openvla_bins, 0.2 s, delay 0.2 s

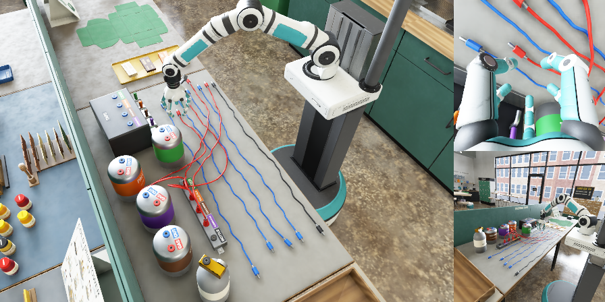R -241 -205 1713, 0 63 78, 17 76 -62, 74, tips 0 -45 146, 42 -14 146, 26 36 147, -26 37 146, -43 -14 146. Base. Camera 1285, 0 -63 -78

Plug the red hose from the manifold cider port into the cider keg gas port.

132 133 140 128 129 129 81 128 134 128 122 130 128 124 124 128 131 123 128 134 129 128 128 128 128
